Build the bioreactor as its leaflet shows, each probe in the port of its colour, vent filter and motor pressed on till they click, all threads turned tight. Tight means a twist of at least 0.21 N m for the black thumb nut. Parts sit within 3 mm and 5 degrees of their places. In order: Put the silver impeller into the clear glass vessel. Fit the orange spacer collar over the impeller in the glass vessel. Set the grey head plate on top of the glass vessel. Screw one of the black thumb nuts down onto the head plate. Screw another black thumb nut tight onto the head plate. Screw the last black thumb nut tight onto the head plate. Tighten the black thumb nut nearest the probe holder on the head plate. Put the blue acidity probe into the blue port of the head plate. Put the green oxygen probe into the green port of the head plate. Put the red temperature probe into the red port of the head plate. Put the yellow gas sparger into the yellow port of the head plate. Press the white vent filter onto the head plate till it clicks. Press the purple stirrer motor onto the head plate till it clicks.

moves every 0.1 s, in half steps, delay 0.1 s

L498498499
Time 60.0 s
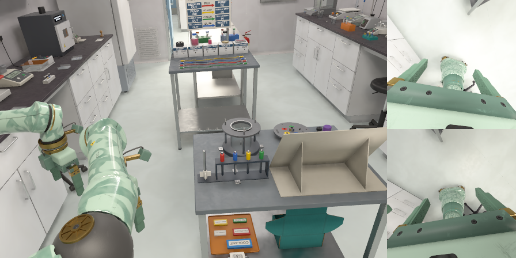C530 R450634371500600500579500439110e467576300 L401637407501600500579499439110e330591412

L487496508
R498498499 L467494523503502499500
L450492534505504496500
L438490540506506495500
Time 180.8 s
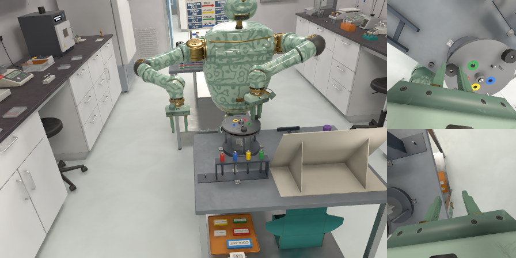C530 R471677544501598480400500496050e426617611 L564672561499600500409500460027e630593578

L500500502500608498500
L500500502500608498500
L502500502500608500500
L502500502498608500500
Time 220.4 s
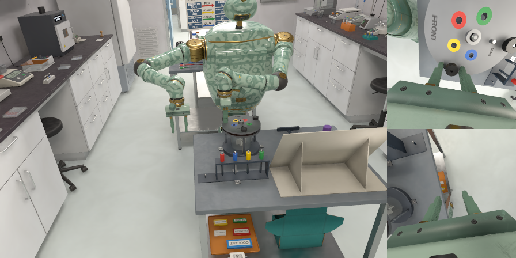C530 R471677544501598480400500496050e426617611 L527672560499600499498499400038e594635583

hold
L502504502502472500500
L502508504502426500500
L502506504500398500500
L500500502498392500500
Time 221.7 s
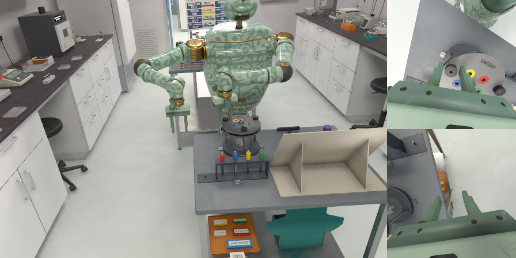C530 R471677544501598480400500496050e426617611 L527673561500600500594500535038e597622578

L500498500500390500500
L500498500500390502500
L502498502500390502500
L502498500500390500500
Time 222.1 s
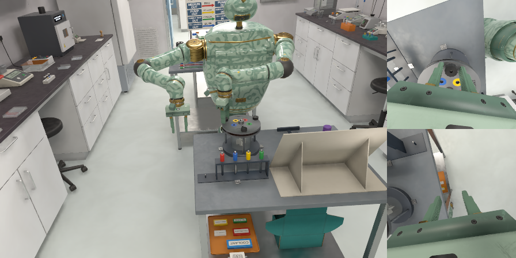C530 R471677544501598480400500496050e426617611 L527673561500600500536500593038e597616577

L500498500500392500500
L500498500500392500500
L500498502500390502500
L500498500500390502500
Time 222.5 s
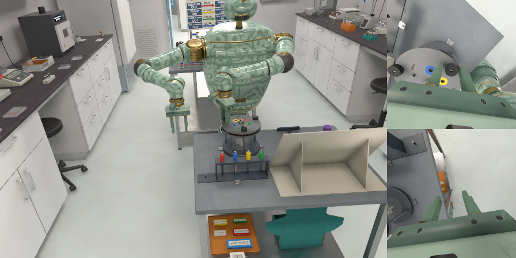C530 R471677544501598480400500496050e426617611 L527673561500600500454500589038e597610577

L500498500500390500500
L500498500500390500500
L500498502500390502500
L502498502500390502500
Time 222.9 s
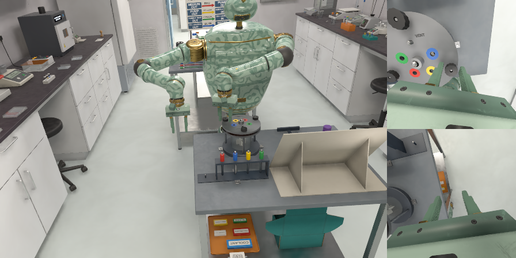C530 R471677544501598480400500496050e426617611 L527673561500600500403500524038e595603577

L502498500500392500500
L500498500500392500500
L498498500500420502500
L500498500500464502500
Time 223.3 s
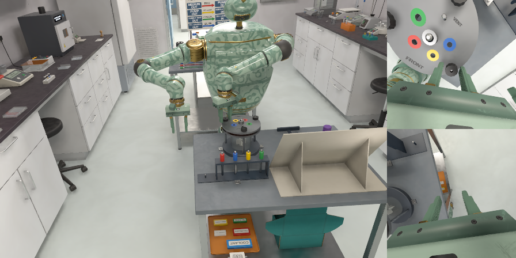C530 R471677544501598480400500496050e426617611 L527673561500600501417500444038e593596579

L502500502
hold
L500500500500502500462
L500498500
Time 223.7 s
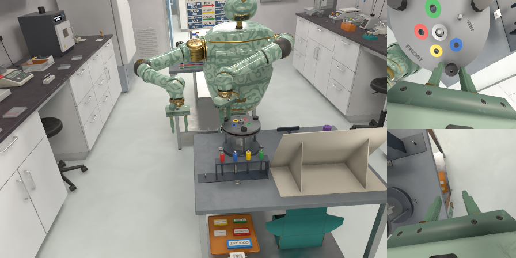C530 R471677544501598480400500496050e426617611 L527673561499600501428500431038e593594579

hold
hold
hold
L500498502500530500500
L500498502500576500500
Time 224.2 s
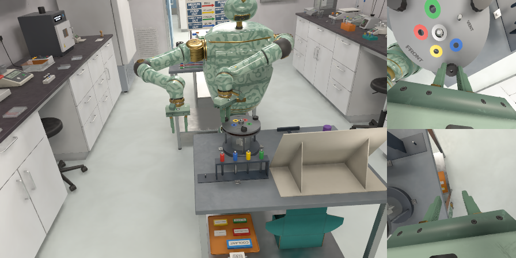C530 R471677544501598480400500496050e426617611 L527673561500600501427500431025e593594579

L500500502500604500500
L500500502498612500500
L500500502498614500500
L500500502500614498500
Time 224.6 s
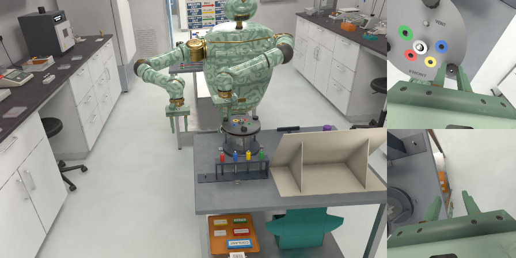C530 R471677544501598480400500496050e426617611 L527673561499600500400499495025e596601577

L500500504500614498500
L502500504500612500500
L502500504500612500500
L502500504500614498500
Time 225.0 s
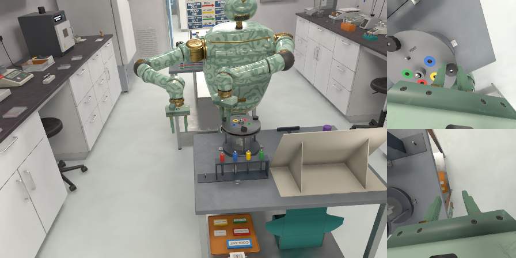C530 R471677544501598480400500496050e426617611 L527673560499600501432499573025e597609577

L502500504500614498500
L502500504500614500500
L502500504500614500500
L502502504500614500500
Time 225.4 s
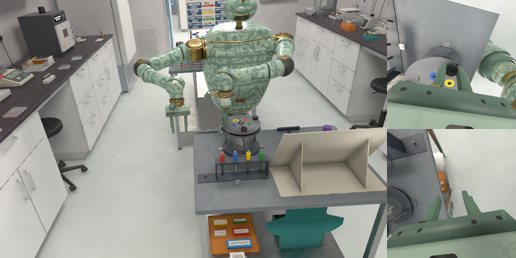C530 R471677544501598480400500496050e426617611 L527673561499600501512499599025e598616577

L502502504500612500500
L502502504500612500500
L502502504500614500500
L502502504500614500500
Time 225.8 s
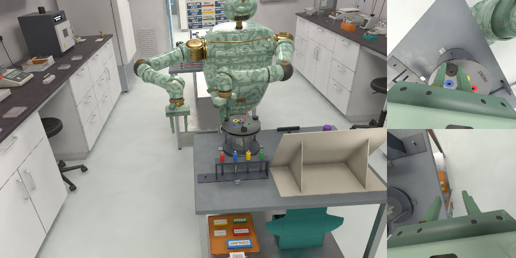C530 R471677544501598480400500496050e426617611 L527673561499600501583500555025e597622578

L502502504500614500500
L502502504500614500500
L500502504500614500500
L500502504502614500500
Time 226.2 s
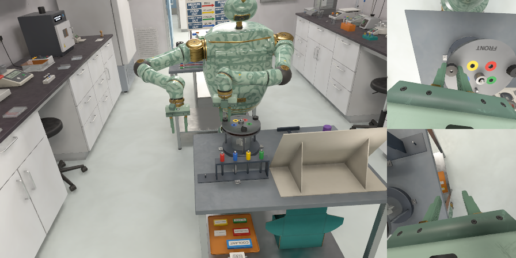C530 R471677544501598480400500496050e426617611 L527673560500600501596501471025e596627579

L500502506502614500500
L500502506500614500500e491532514
L500502506502614500500
L500502506502614500500
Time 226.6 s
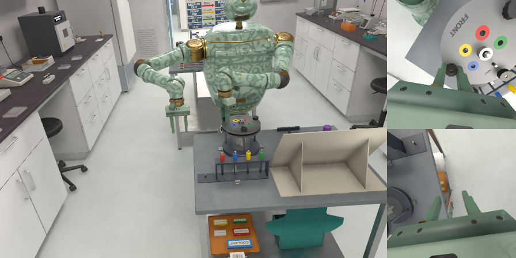C530 R471677544501598480400500496050e426617611 L527673560500600500540500408025e595633582

L500502508502584500500
L500502508502536500500
L500502508502508500500
hold
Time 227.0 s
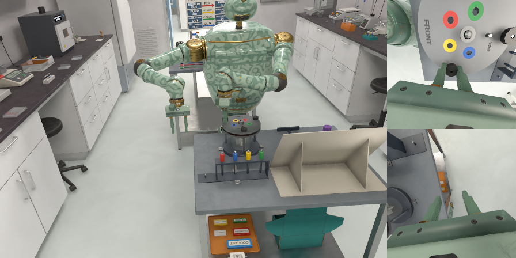C530 R471677544501598480400500496050e426617611 L527673560500600500482500402025e593636583

L500498502500500500500
hold
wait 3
L500498502500500500513
hold
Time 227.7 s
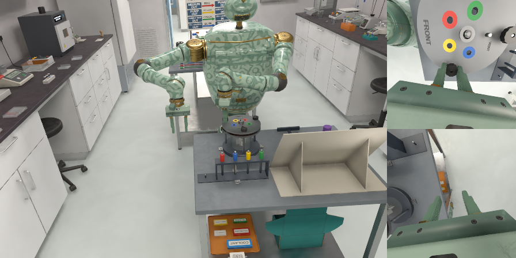C530 R471677544501598480400500496050e426617611 L527673560500600500481500402025e593636583

hold
hold
L502500502502478500500
L500502506502434500500
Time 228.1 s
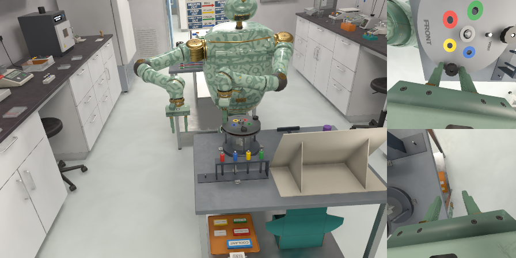C530 R471677544501598480400500496050e426617611 L527673560500600500484500401038e593636583

L500502506500402500500
L500500502498392500500
L500498500500390500500
L500498500500390500500
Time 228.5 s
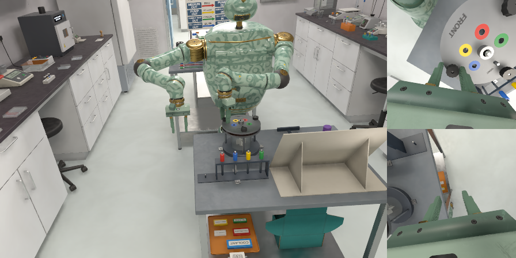C530 R471677544501598480400500496050e426617611 L527673561500600500553500415038e595632581

L500498500500390500500
L500498500500390500500
L500498500500390500500
L500498502500390500500e504480494
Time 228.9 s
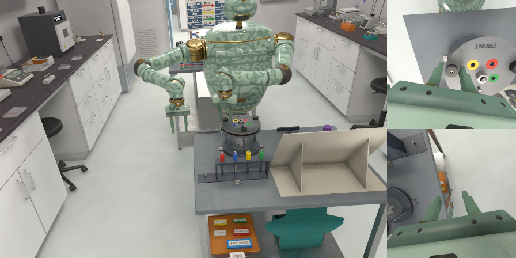C530 R471677544501598480400500496050e426617611 L527673561500600501599501484038e596626579

L500498502500390500500
L500498500500390500500
L500498500500390500500
L500498500500390500500
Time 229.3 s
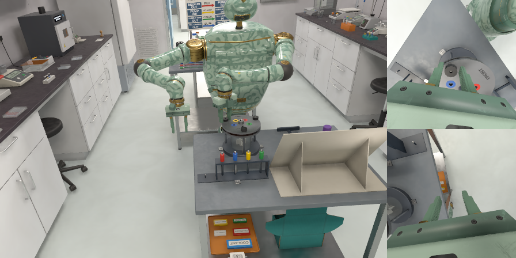C530 R471677544501598480400500496050e426617611 L527673561499600501577500563038e597621578

L500498500500390500500
L502498500500390500500
L500498500500390500500
L500498500500390500500
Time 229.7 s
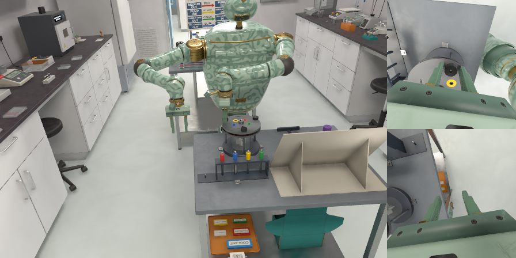C530 R471677544501598480400500496050e426617611 L527673561499600501503499600038e598614577

L500498500500390500500
L500498502500392502500
L500498502500390502500
L502498500500390500500
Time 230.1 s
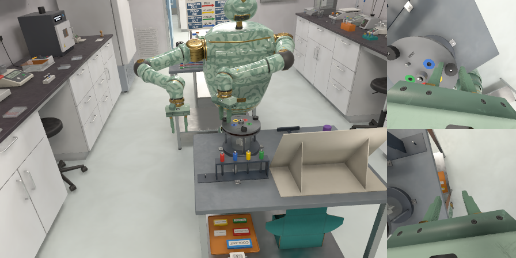C530 R471677544501598480400500496050e426617611 L527673561499600500428499569038e597607577

L500498500500390500500
L500498500500390500500
L502498500500392502500
L500498500500392502500
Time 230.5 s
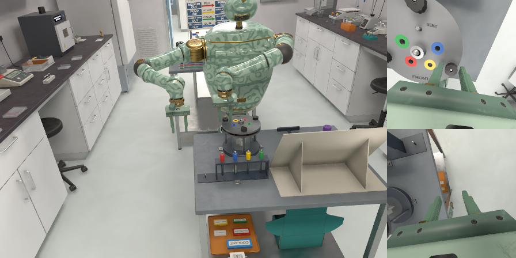C530 R471677544501598480400500496050e426617611 L527673561500600500400500491038e595600578

L500498502500412500500
L500498502500454500500
hold
L502500500
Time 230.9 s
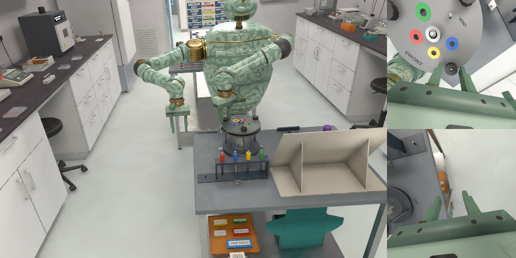C530 R471677544501598480400500496050e426617611 L527673561500600500418500443038e593595579

hold
hold
L500498502500500500462
hold
hold
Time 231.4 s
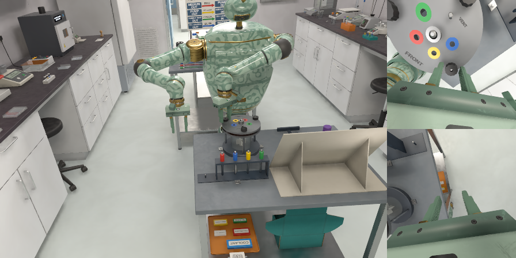C530 R471677544501598480400500496050e426617611 L527673561500600500418500443026e593595579

hold
L500500500500506500500
L500500500500544500500
L500500500500586500500
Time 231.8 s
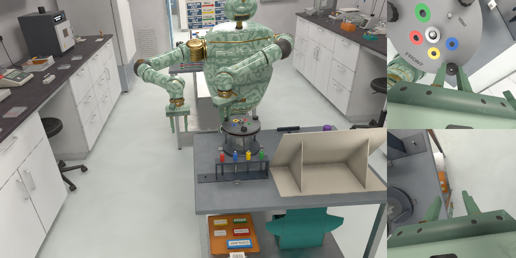C530 R471677544501598480400500496050e426617611 L527673561500600500414500449025e593595579

L500500500500606500500
L500500502500610498500
L500500502500612498500
L500500502500612498500
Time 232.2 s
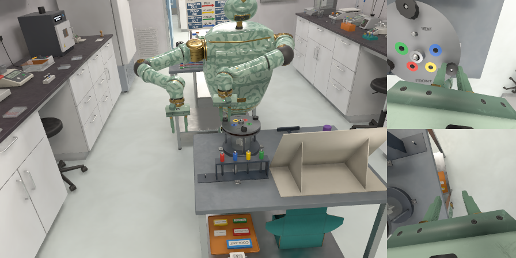C530 R472677544501598480400500496050e426617611 L527673561499600500403499526025e596602577

L500502502500610498500
L500502502500610498500
L500502502500612498500
L498502502500612498500
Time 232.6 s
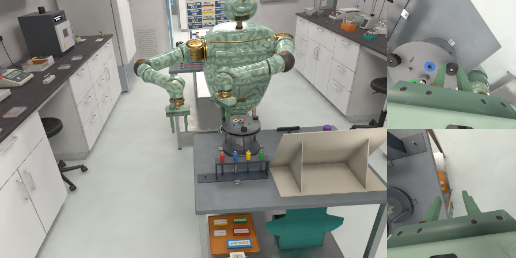C530 R471677544501598480400500496050e426617611 L527673561499600500456499590025e597609577

L498502504500610498500
L498502504500610500500
L500502504500612500500
L500502504500612500500
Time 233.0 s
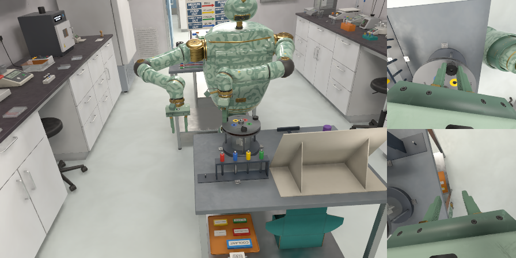C530 R471677544501598480400500496050e426617611 L527673560499600500538500592025e598616577

L500502506500610500500
L500502506500610500500
L500502506500612500500
L500502506500612498500
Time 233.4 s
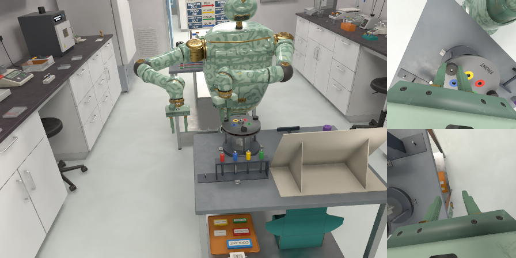C530 R471677544501598480400500496050e426617611 L527673560499600500595501532025e597622578

L500502508500612498500
L500502508500612500500
L500502508500610500500
L500502508500610498500
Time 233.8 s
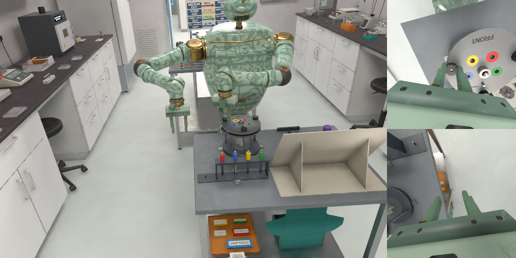C530 R471677544501598480400500496050e426617611 L527673560499600500586501450025e596628580

L500502508500612498500
L500504508500612498500e489532514
L502504508502612498500e487532516
L502504508502606500500
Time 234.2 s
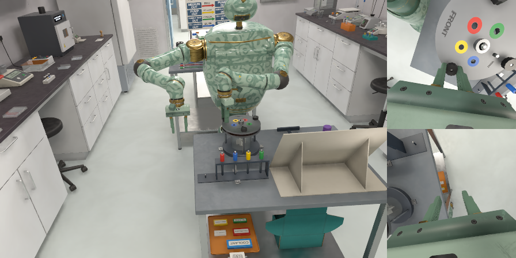C530 R471677544501598480400500496050e426618611 L527673560499600500520500402025e595633582

L502504508502568500500
L502504508502526498500
hold
hold
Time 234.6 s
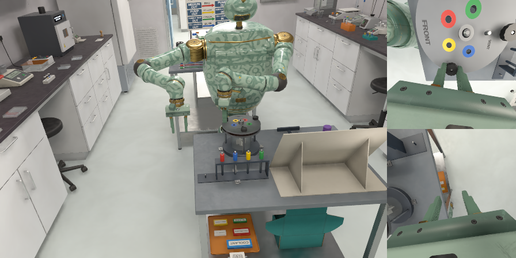C530 R471677544501598480400500496050e426617611 L527673560499600500478500402025e593637584

L500498502500500500500
hold
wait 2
L502498502500500500513
hold
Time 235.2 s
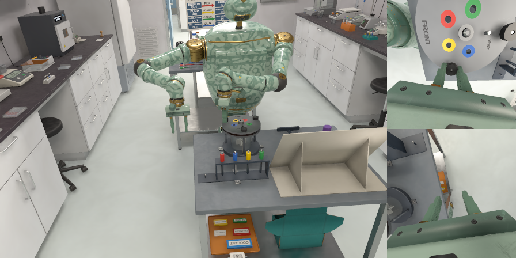C530 R471677544501598480400500496050e426617611 L527673560499600500478500402025e593637584

hold
hold
L500500502500484500500
L500502504502442500500
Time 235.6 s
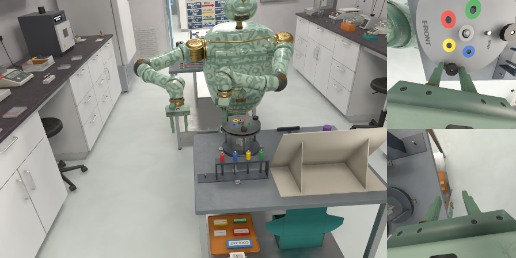C530 R471677544501598480400500496050e426617611 L527672560499600500479500402038e593637583

L500504504500406500500
L500502502500392498500
L500498502500390500500
L500498502500390500500
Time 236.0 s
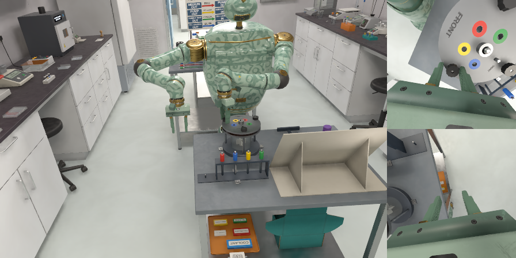C530 R471677544501598480400500496050e426617611 L527673561500600501548501412038e595632582

L502498500500392500500
L502498500498390500500
L500498500498390500500
L500498500500390500500e502480494
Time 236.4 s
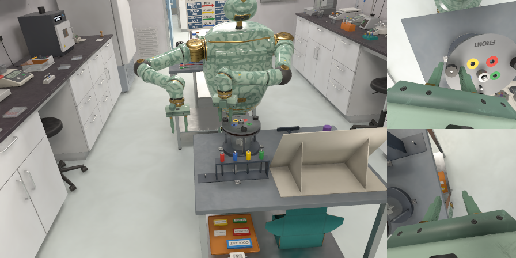C530 R471677544501598480400500496050e426617611 L527673561500600500597500477038e596626579

L500498500500390500500
L500500500500390502500
L500498500500390502500
L500498502500390500500
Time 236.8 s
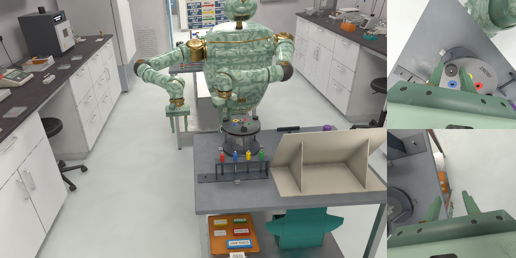C530 R471677544501598480400500496050e426618611 L527673561499600500582500558038e597621578

L500498500500390500500
L500498500500390500500
L502498500500390500500
L500498502500392500500
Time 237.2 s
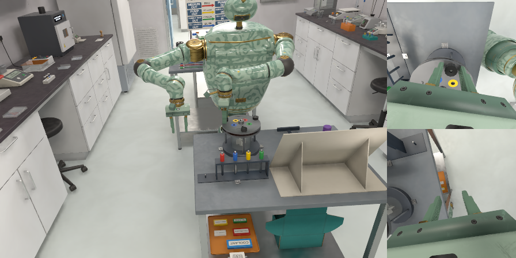C530 R471677544501598480400500496050e426618611 L527673561500600500511500599038e597615577

L500498500500392500500
L500498500500390502500
L500498500500390502500
L502498500500390500500
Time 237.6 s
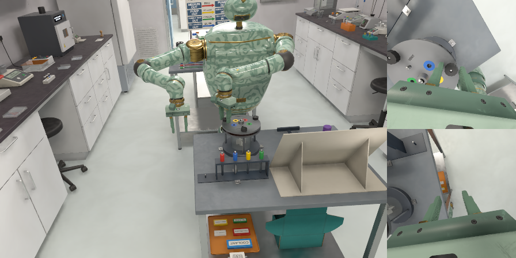C530 R471677544501598480400500496050e426618611 L527673561499600500433500574038e597608577

L500498500500390500500
L500498502500390502500
L500498502500390502500
L500498500500392502500
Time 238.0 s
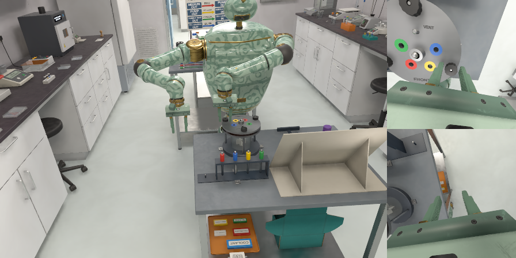C530 R471677544501598480400500496050e426618611 L527673561500600500400500499038e595601578

L500498500500406500500
L502498502500446500500
hold
L500500500
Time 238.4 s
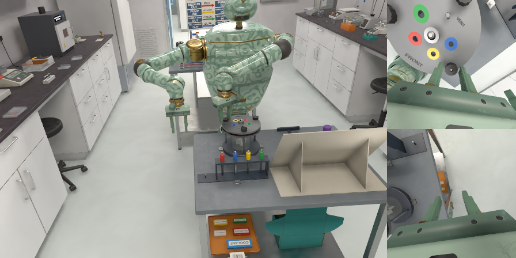C530 R471677544501598480400500496050e426618611 L527673561500600500416500446038e593595579

L500500500
L500500502500500500462
hold
hold
